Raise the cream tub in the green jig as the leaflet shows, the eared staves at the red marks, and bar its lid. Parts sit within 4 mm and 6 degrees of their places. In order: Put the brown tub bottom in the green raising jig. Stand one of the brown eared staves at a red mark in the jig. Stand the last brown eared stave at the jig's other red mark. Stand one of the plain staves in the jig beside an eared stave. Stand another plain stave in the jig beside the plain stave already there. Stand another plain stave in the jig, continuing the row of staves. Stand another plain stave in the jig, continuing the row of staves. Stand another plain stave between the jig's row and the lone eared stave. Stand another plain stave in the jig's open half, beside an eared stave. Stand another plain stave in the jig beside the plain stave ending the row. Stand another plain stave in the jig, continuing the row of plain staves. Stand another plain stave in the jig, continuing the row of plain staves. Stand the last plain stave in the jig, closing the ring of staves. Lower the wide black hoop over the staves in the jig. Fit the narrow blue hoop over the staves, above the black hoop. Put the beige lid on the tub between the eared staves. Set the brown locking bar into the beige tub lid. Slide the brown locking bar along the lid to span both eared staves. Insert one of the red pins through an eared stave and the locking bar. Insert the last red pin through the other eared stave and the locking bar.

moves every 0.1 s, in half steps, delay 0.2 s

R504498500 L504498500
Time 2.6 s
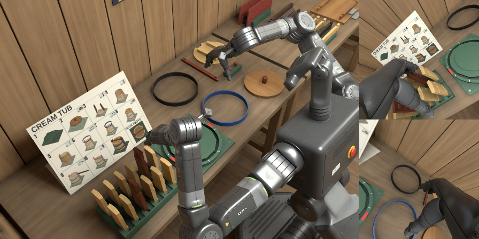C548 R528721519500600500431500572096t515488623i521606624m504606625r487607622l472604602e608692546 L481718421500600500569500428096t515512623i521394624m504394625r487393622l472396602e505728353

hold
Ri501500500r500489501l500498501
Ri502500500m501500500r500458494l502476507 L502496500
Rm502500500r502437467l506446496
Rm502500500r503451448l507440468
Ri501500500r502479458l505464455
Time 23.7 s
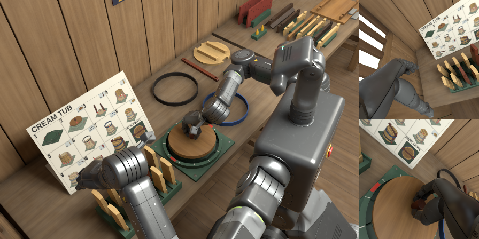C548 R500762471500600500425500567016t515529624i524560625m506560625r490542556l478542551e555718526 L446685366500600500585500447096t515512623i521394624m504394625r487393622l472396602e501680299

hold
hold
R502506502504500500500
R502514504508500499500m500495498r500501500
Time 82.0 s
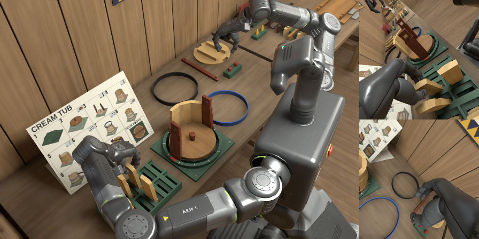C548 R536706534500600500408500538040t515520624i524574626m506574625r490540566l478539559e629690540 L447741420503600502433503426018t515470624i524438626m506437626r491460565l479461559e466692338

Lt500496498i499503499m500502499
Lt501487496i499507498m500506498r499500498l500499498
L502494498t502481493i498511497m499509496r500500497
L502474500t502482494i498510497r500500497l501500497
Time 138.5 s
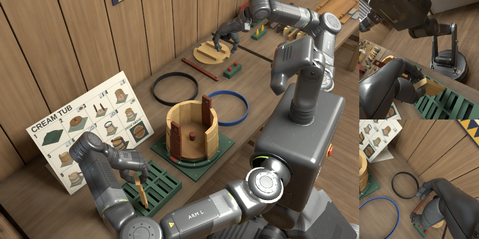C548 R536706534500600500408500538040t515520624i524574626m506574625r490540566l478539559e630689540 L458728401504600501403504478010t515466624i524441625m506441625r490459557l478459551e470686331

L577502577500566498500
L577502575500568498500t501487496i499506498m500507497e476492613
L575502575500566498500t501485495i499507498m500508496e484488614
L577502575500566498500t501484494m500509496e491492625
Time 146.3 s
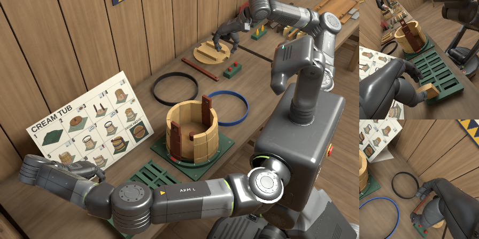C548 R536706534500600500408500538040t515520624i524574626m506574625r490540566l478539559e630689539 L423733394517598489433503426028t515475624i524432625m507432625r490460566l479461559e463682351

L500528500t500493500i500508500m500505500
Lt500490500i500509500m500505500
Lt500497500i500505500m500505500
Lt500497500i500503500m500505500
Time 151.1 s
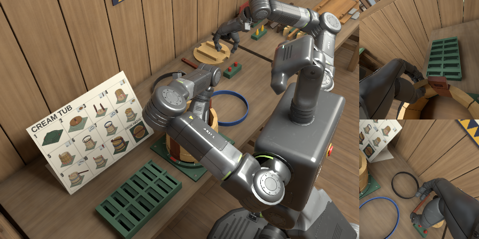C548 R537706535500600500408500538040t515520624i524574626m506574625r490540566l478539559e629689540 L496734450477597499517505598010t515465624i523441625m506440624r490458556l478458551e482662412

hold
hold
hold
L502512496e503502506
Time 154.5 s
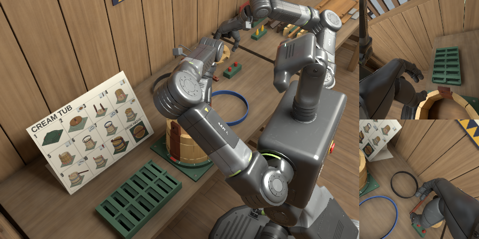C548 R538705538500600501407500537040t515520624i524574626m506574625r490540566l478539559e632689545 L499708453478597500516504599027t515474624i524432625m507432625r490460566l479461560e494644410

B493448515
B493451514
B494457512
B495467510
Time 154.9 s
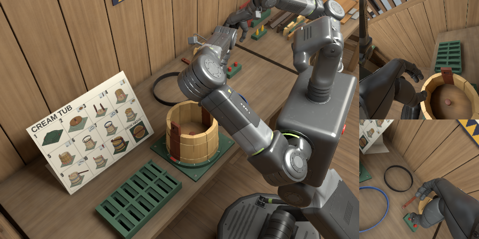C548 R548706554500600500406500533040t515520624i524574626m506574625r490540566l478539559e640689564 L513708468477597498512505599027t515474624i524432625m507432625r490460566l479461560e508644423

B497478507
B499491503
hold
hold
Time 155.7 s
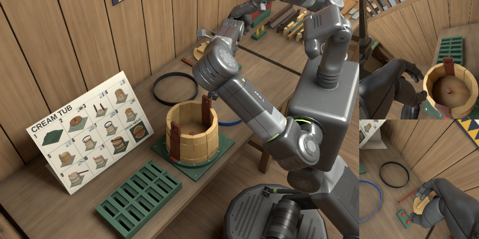C548 R552705563500600500405500530040t515520624i524574626m506574625r490540566l478539559e644689577 L519708476478597498509504600027t515474624i524432625m507432625r490460566l479461560e517644432

hold
hold
hold
hold
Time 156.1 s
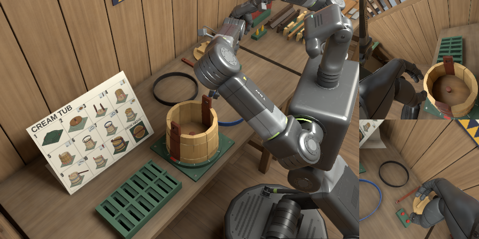C548 R553706565500600500405500530040t515520624i524574626m506574625r490540566l478539559e645689577 L520708477477597497509505600027t515474624i524432625m507432625r490460566l479461560e517644432

hold
Lt500502501i500498501
Lt500509502i499488502m499508496
Lt500522502i497476502m498521478
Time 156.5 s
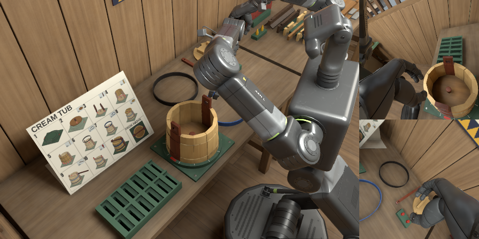C548 R553706564500600500405500530040t515520624i524574626m506574625r490540566l478539559e645689577 L520708477477597498509504600027t515474624i524432625m507432625r490460566l479461560e517644432

Lt500529500i496469499m499521463
Lt500528497i493476496m501512461
Lm501504474
Lm501501489
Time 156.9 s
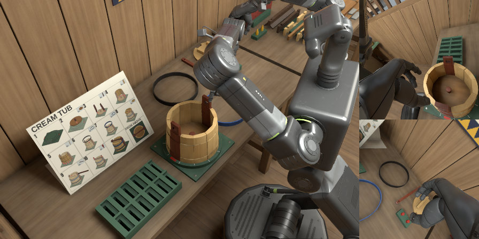C548 R553706564500600500405500530040t515520624i524574626m506574625r490540566l478539559e645689577 L520708477477597498509504600051t515496626i521407627m505452601r490460566l479461560e517644432

Lm500501495
hold
Rt500499500i500501500
Rt500492502i498509502m499492497
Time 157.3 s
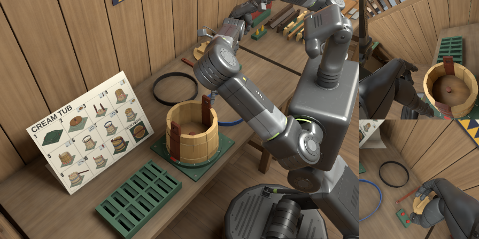C548 R553706564500600500405500530040t515520624i524574626m506574625r490540566l478539559e645689577 L520708477477597498509504600070t515512623i516398625m506456575r490460566l479461560e517644432

Rt500481501i496519501m499478480
Rt500475499i495526498m500472461
Rt500477497i494521496m501481457
Ri495512497m501494474
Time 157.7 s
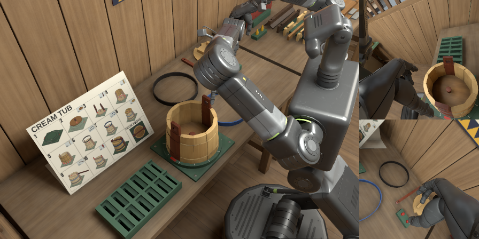C548 R553706564500600500405500530051t515506626i521589627m505556611r490540566l478539559e645689577 L520708477477597498509504600070t515512623i516398625m506456574r490460566l479461560e517644432

Ri497504499m500499490
Rm500500496
hold
Rm500500499
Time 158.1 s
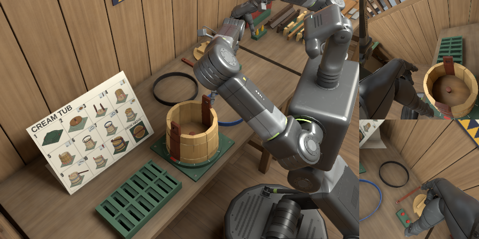C548 R553706564500600500405500530072t515488623i515606624m506544576r490540566l478539559e645689577 L520708477477597498509504600070t515512623i516398625m506456574r490460566l479461560e517644432

hold
Rt500505501i500499500 Lt500495501i499501500
R484516501498504500500t501510502i500494502 L496504498500490500500t500491501i499505500
R461542510494510503500i500491501 L492510501500474500500t500491501
R433570516490516503500t500507500i500492501 L486518505502456498500t500493500
R418586524488520505500t500503500i500495500 L481524510502442498500t500497500e491524517
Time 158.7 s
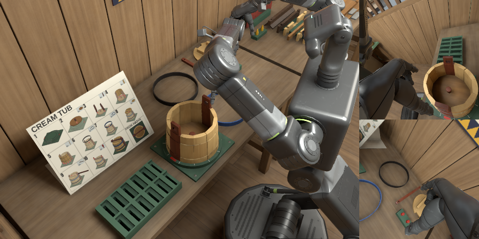C548 R552706564500600500405500530066t515493624i515604624m506544574r490540566l478539559e645689577 L520708477477597497507504600063t515507624i515402626m506456574r490460566l479461560e517645432

R412594524486522505500t500503500i500497500m500500499 L477526510502436496500e490526517
R412598524487522507500t499500500i500499500m501500500 L475524512502432498500t500499500i500494498e488530517
R412598522489522509500 L475520512502432498500t500491501i501500500m500500499r500499499l500500499e483532512
R412598522489522509500t500499500 L473518514504432498500t500500501i500495498m501500500r500499500l501500500e483532510
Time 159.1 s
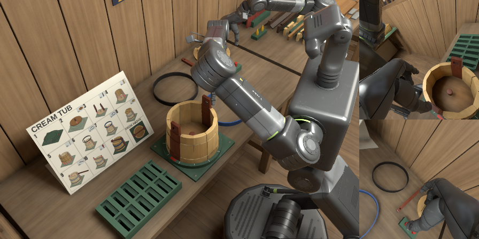C548 R538722568497600492409501542055t515499624i515594625m506544574r490540566l478539559e636692579 L517713478481598490473504596055t515501624i515407627m506456574r490460566l479461560e515649435

R412598524489522509500m499500500 L472514519504432498500t500502500i500496498r500500501e482532506
R414600524489524509500m499500500 L468512523504432500500m500500501e474546502
R416600524489524511500 L466508527504434500500i500496498e470554501
R418602522487522513500 L462508528504434500500i500496498e470558497
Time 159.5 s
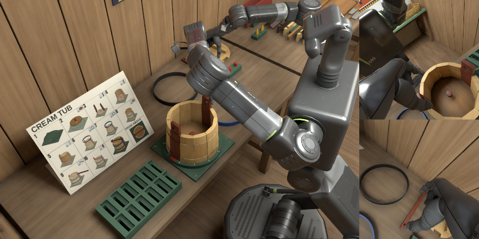C548 R521741573491598484416501554055t515499624i515594625m507544574r490540566l478539559e624697580 L512716482488598485434504575053t515499625i515407627m507456574r490460566l479461559e512655437

R433594516489518511500 L463506530504434500500i500496498e476552500
R455584510493512509500 L461508534504434500500t500493501i500498500m500500499r500500499e480552504
R476556506 L461510536504434500500t500481500i500510501m500500497r500500497l500500498e482552504
L457514538504432502500t501470498i501523501l500500497e482552506
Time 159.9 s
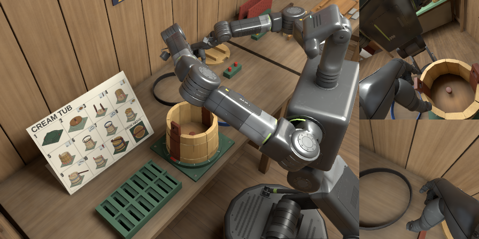C548 R505760577482596478424501565055t515499624i515594625m506544574r490540566l478539559e611706579 L505718488496598483408503538054t515501624i515407627m506456574r490460566l479461560e506665436

R500504500500502502500 L457520540504432502500t500508499i500491498m500501500r500500499l500500499e486554501
L457524540504434502500i500487497m500500502r500500502l500500502e490544503
L458528542504434502500i499487497e492542499
L456530544504432504500e491534495
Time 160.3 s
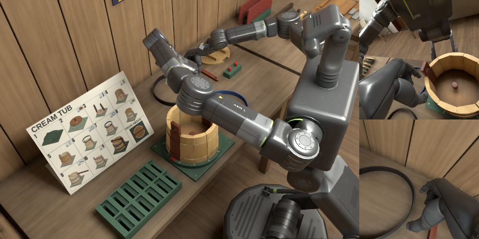C548 R502768578479595477426500567055t515499624i515594625m506544574r490540566l478539559e608709577 L497721496504599485400503494028t515481625i516418629m506457572r490460564l479461557e503675437

L458534544504432504500m500500501e487540491
L460536542504432504500e485530485
L462538542504432504500
L464538541503432506500
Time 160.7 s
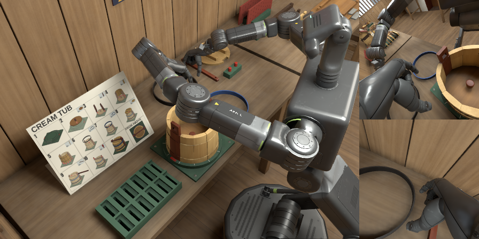C548 R502768578479595477426500567055t515499624i515594625m506544574r490540566l478539559e608709577 L489727505509599489412502452055t515500624i515405626m506456574r490460566l479461560e501683436

L467538539503434506500
L469540539503434506500
L469542537502434504500e492504479
L471542537503432506500
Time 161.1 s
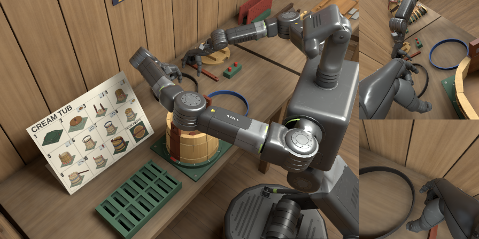C548 R502768578479595477426500567055t515499624i515594625m506544574r490540566l478539559e608709577 L481735513510599494442501418055t515501624i515405626m506457574r490460566l479461560e498686432

L473540535503434506500
L475540534503434506500
L475542532501434506500
L475542534501432506500e515474531
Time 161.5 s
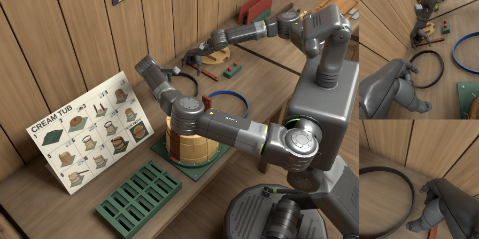C548 R502768578479595477426500567055t515499624i515594625m506544574r490540566l478539559e608709577 L475744521510600499483501401055t515501624i515405626m506457574r490460566l479461560e497687428

L477542534499434506500e522478544
L477544534499434506500e527490552
L477546532499434506500e528510560
L477550532499434506500e532528563
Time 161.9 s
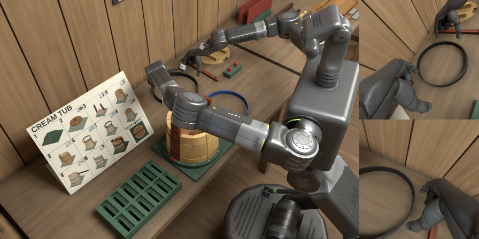C548 R502768578479595477426500567055t515499624i515594625m506544574r490540566l478539559e608709577 L470752528507600502528500404055t515501624i515405626m506457574r490460566l479461560e499684433

L479552530498442504500e534546563
L486556523496454504500e533560555
L491542513498472504500e524550538
R500496496 L498522504498486504500e514528519
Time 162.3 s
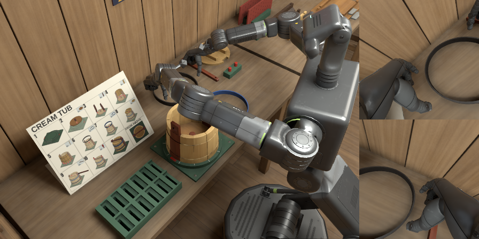C548 R502768578479595477426500567055t515499624i515594625m506544574r490540566l478539559e608709577 L465762534504600503565500424055t515501624i515405626m506457574r490460566l479461560e505688443

hold
hold
hold
hold
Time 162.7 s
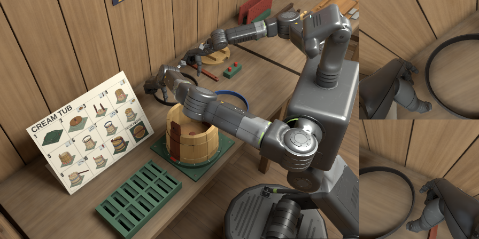C548 R501768578479595477426500567055t515499624i515594625m506544574r490540566l478539559e608709577 L464768536502600503575500433055t515501624i515405626m506457574r490460566l479461560e507694448

hold
R502496496
R504494496
hold
hold
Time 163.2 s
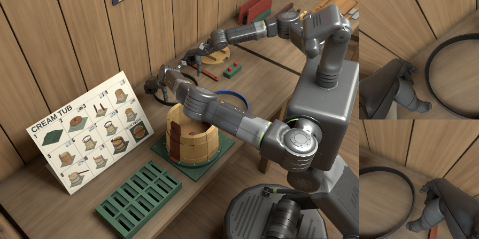C548 R501768578479595477426500567055t515499624i515594625m506544574r490540566l478539559e608709577 L464768536502600503574500433055t515501624i515405626m506457574r490460566l479461560e507694448

hold
R500516498 L502514496
R500534500 L502532496e504538502
R500548498 L502544496e504554502
R498542498 L502542498e506552503
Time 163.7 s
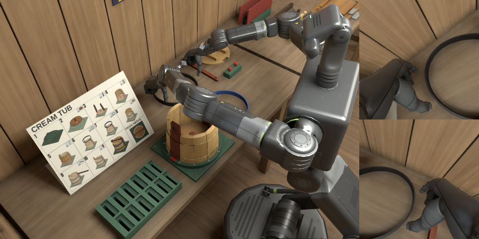C548 R502768578479595477426500567055t515499624i515594625m506544574r490540566l478539559e609709577 L464768536502600503574500433055t515501624i515405626m506457574r490460566l479461560e507695448

R497528492 L504528500e509536507
R493508491 L511510505e509522509
R493496489 L511496507
R495498488 L511498505
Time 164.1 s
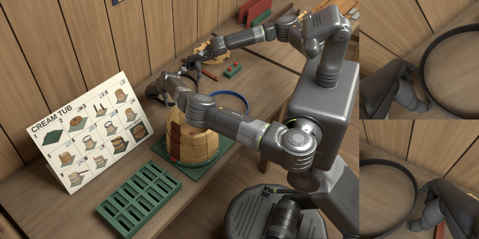C548 R501777578479595477426500567055t515499624i515594625m506544574r490540566l478539559e607713576 L464777536502600502574500433055t515501624i515405626m506457574r490460566l479461560e508703448

R495498490 L506498503
R495496492 L506496501e504512502
R497484494 L504484500i501501500e498510496
R499468492t502501500 L506470497502500498500e491502489
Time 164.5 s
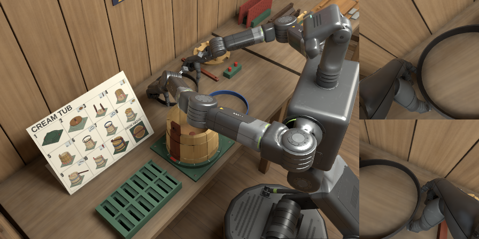C548 R500777577479595477426500567055t514499624i515595625m506544574r490540566l478539559e606713576 L465777538502600502574500433055t514501624i514405625m506457574r490460566l479461560e509704449

R500444482 L507446487t503500501e475486470
R501424470 L508426475504502498500e463476451
R506412451t503501500 L510412455506502495500e451464428
R508404437t504501500i501499500 L513406441507502493500t503499500e450454416
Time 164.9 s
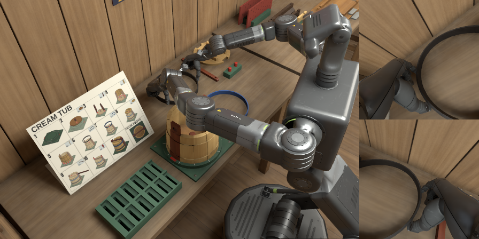C548 R500772576479595477426500567055t513499624i514595625m506544574r490540566l478539559e606711577 L465772537503600503574500433055t513501624i514405625m506457574r490460566l479461560e507704446

R509406427 L514406430507500493500t502498500i501504500m500500499l500500499e454448412
R509406425 L516408428505500493500t501498500m500500498r500499498l500500498
R511408423498500500500t504502501 L515408426505500493500t501497501i501503501m500500497
R511408423i501498501e488466501 L515410426505502493500i501501501r500499498
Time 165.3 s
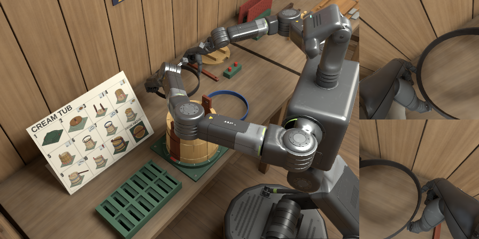C548 R501756566479595477426500567056t513499624i514595625m506544574r490540566l478539559e608706578 L467756528505600507574501433055t514502624i514406625m506457574r490460566l479461559e498696430

R513408422t505502501e482462500 L515408426505502493500t502497500
R511408423498498500500e478462498 L517410426505502493500i501503500
R511410421e467464493 L517410424505502493500t502497500l500500499
R513412419t505503500e465464491 L517414422505500493500m500500499r500500499
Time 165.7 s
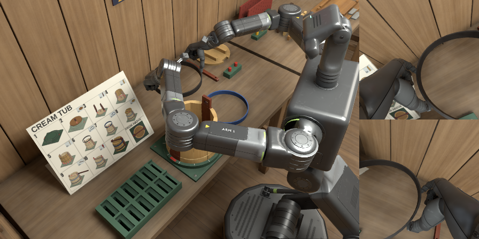C548 R504739553478595477426500568055t514499624i515595625m506544574r490540566l478539559e606700578 L469739514508599510574501433055t513501625i514406625m506457571r490459564l479461558e493688413

R516420410t503502500e459464488 L518422416505500493500t502498501i501502501
R519434404498500502500t501504500i500497500m500500498r500500499l501500499e454468484 L522434410507502491500
R521452396m500500497r500500498l501500498e448474481 L525454399507502491500t502499500i501501500m500500501r500500501
R524470389e444476477 L528470393507502491500t502498500i501502500l501500501
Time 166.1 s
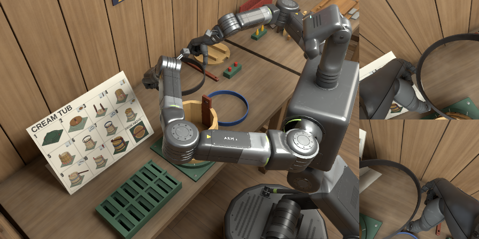C548 R506724538478595476426500567055t515499624i515594626m506544574r490540566l478539559e600693577 L471723499512598514575501433054t513500624i514406625m506457571r490459563l478461557e492681397

R526484387t502502501i501498501 L530486389507500491500t502497500i501503500
R528492387 L532494389507502491500r499500500
R530500387i501499500 L532502389507502491500t502498501i501502501
R530502387498500500500i501498500 L532502391507502491500
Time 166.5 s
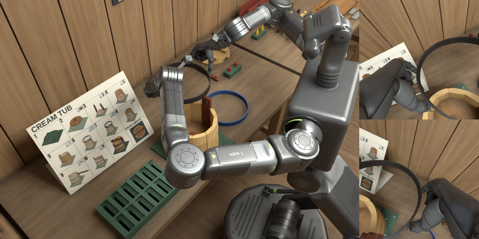C548 R510717519477594476426499567054t513499624i514594625m506544571r490540564l479539558e590688573 L476717480516597519574500433054t513500624i514406625m506457571r491459564l479461558e496681376

R529502395t502503500i501497500r500501499 L531504397507500491500t502499500
R526502409e433486450 L528504411507502493500
R517500442m500500499l500501499e459486468 L521502446t503498500i502503500e537508446
Rt502502501i501498501 Lm500500499l500500499
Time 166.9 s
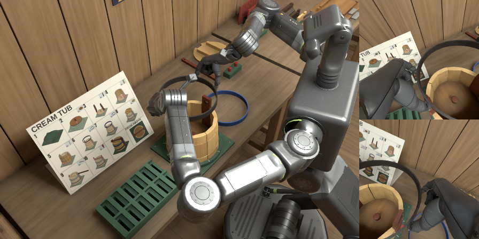C548 R516718498477594475426500568054t513499624i514594625m506544571r490540564l479539557e576686565 L481717459521595524574500433054t512500625i514406625m506457572r490459564l479461558e504686355

Ri501499501 L508496501500500498500i501502500r500500499
Rm500500501l500500501 Li501501501
Lt502499501
Rt503503500i502497500 Lt502499500m500500501r500500501l500500501
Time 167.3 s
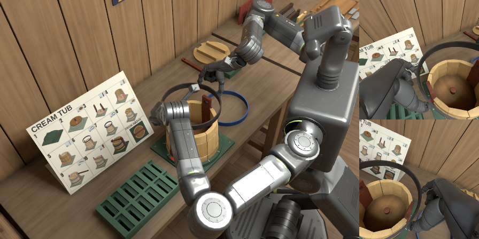C548 R518718491477594475426500568054t512500624i514594626m506544571r490541563l479540557e571685560 L483718452522594526574501433054t513500624i514407625m506457571r490459563l479461557e509687348

R502506498m500500499 L506506501
R506518501l501500499 L511522505500502498500t503498500i502503500
R506538503r500500499 L511542507l501500500
R504558504t502502501i501498501 L511560507m500500499r500500499l501500499
